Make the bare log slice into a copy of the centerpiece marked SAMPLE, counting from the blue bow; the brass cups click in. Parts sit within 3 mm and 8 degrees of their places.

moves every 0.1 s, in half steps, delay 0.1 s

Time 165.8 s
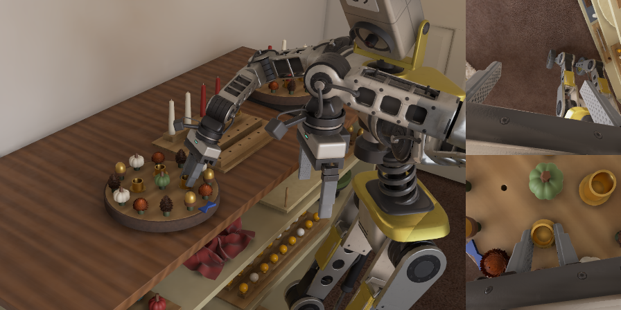C529 R476717597461590482457500590028e529663671 L538643469500600500483500599110e604602443

hold
R501494502500500500511
hold
hold
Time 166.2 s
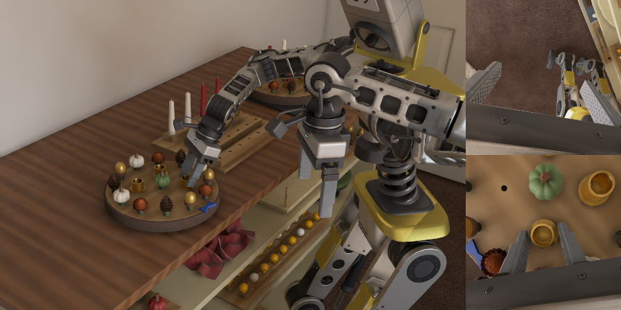C529 R476716597461590482457500590039e529662671 L538643469500600500483500599110e604602443

hold
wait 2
R500470500
R500438504
R509432532500502500500
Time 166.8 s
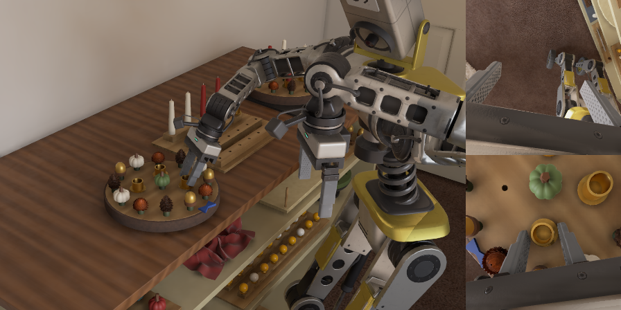C529 R476714597462591482457500590039e529661672 L538643469500600500483500599110e604602443

R519444563500506500505
R527466588500506500500
R531488600500506500500
R531498604499508498500
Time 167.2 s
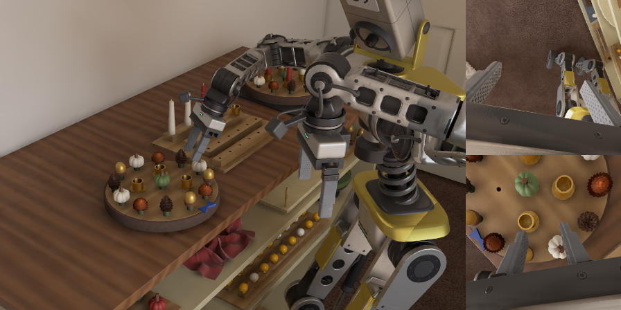C529 R479702610461590483460500592044e537652681 L538643469500600500483500599110e604602443

R531500604499508498500
R531502604500506500500
R532502606502506499500
R531502607502506499500
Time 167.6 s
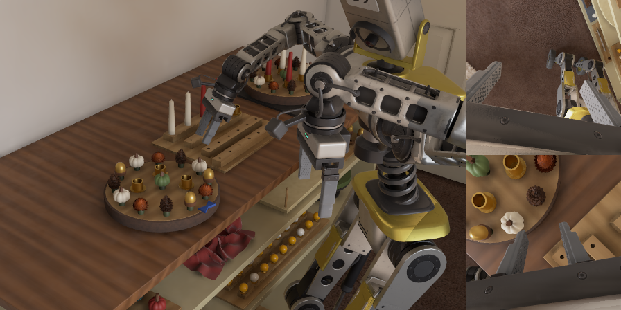C529 R486702633460590485465500594044e558637691 L538643469500600500483500599110e604602443

R531504607500508500500e574438501
R532504606500508500500e566448495
R531502604500506500500e557452491
R531502604500506500500e549460488
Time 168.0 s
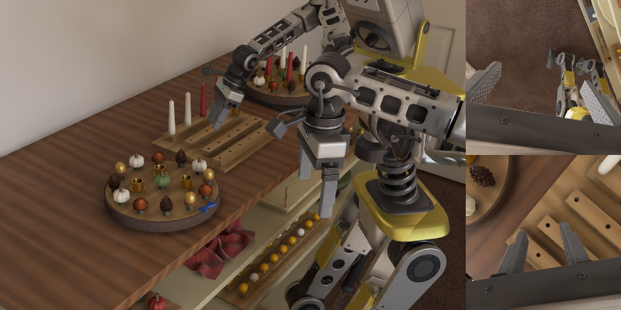C529 R493702656459590487470500596044e574622692 L538643469500600500483500599110e604602443

R532502606500508500500e542474490
R532502606500508500500e539486492
R532502606500506500500e535494494
R531504604502506499500e530506497
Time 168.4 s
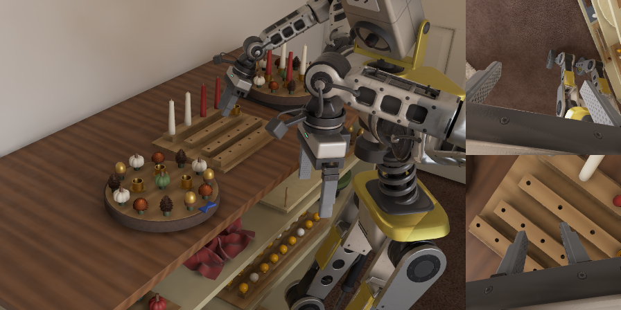C529 R500703683458590490477500597044e586616690 L538643469500600500483500599110e604602443

R531504604502506499500
R531502604500506500500
R530502598500506500500
R522502575502504499500
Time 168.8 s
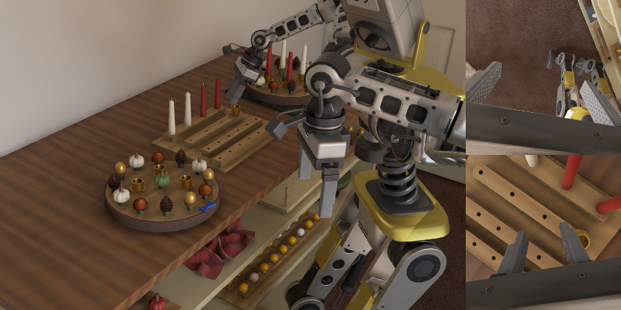C529 R506703703458590491481500598044e590618690 L538643469500600500483500599110e604602443

R515502551502502499500
R508502526
R502500508500502500500
hold
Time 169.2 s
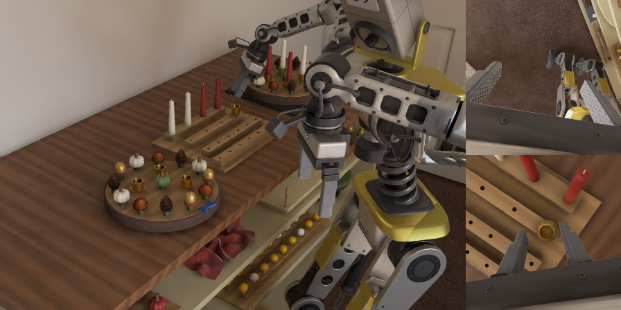C529 R510703715458590493483500599044e590621690 L538643469500600500483500599110e604602443

hold
R500518500
R500536500
R497546499
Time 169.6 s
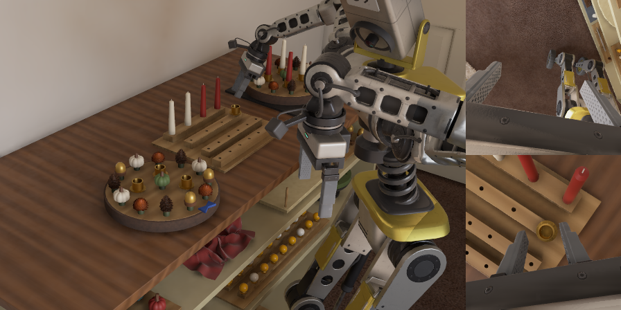C529 R510705715458590493484500599044e590622690 L538643469500600500483500599110e604602443

R498548501
R500544500
R502536499
R500524500
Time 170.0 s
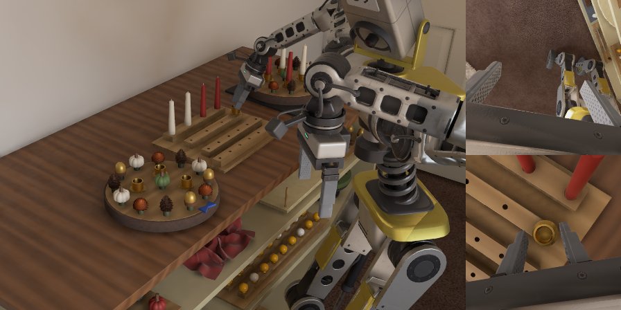C529 R510715715458590493483500599044e586625692 L538643469500600500483500599110e604602443

R500512500
hold
hold
R500500500501500497460
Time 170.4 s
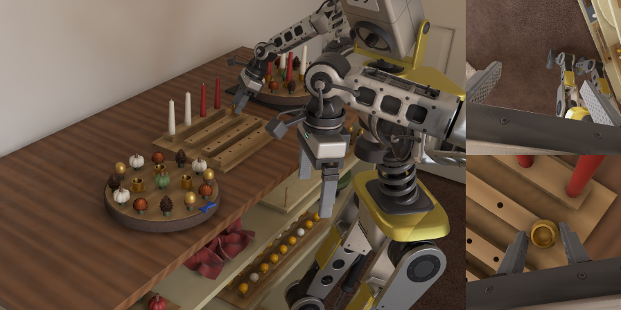C529 R510718715458590493484500599044e584626692 L538643469500600500483500599110e604602443

R500500500501500497460
R500500500500500500472
hold
hold
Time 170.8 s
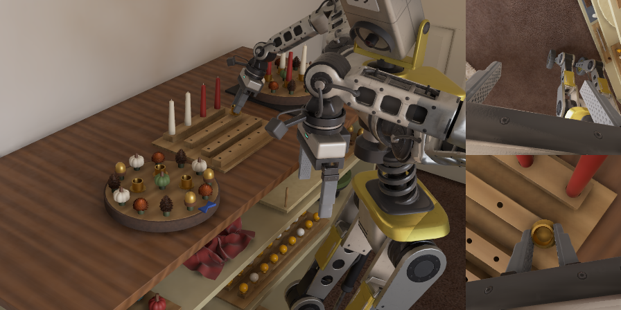C529 R510718715459591493484500599028e584626692 L538643469500600500483500599110e604602443

hold
R498470497
R493442488e524480493
R474446458
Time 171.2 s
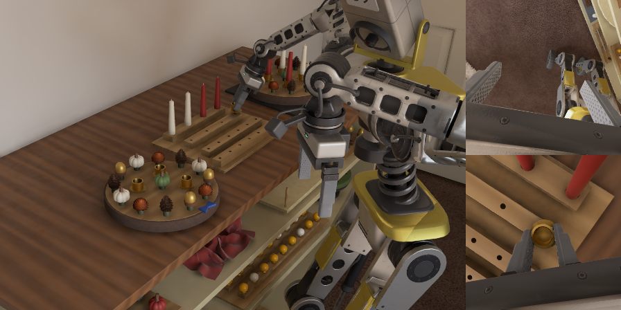C529 R509712714459591493484500599028e587624691 L538643470500600500483500599110e604602443

R452466428
R442480411
R442482406
R447482406
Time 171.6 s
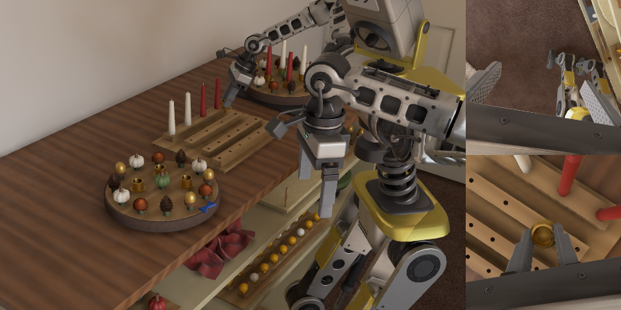C529 R499707699459591493483500599028e584620691 L538643469500600500483500599110e604602443

R447484406e468508504
R448484405e465522506
R453482405
R455482404
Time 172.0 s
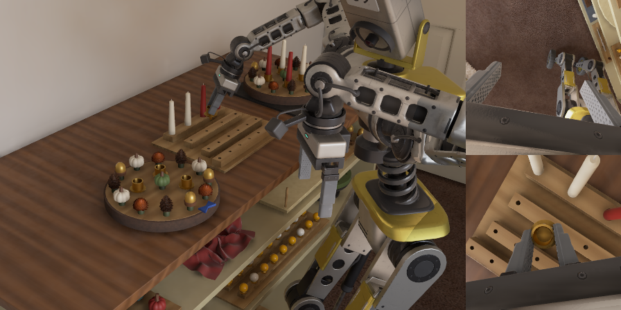C529 R488703678459591493483500599028e576621692 L538643469500600500483500599110e604602443

R456484403
R458484402
R460484401
R462484400
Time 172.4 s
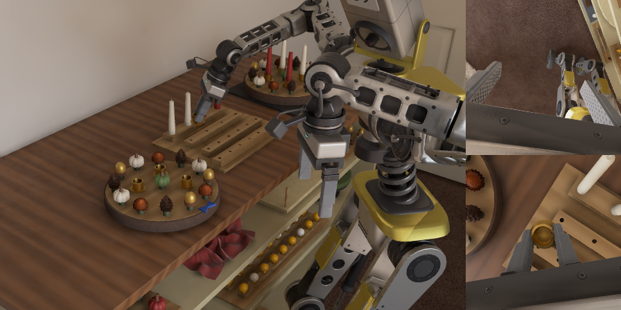C529 R479699656459591493483500599028e565629692 L538643469500600500483500599110e604602443

R465484398
R467486397
R469488396500498500500
R470492395
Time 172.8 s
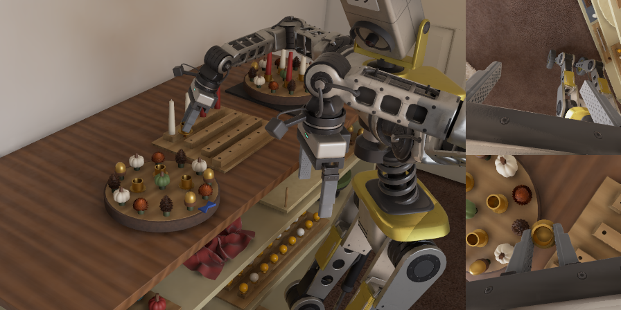C529 R472696633459591493483500599028e549643688 L538643469500600500483500599110e604602443

R473498396e416544444
R477502395
R481502394
R484502392
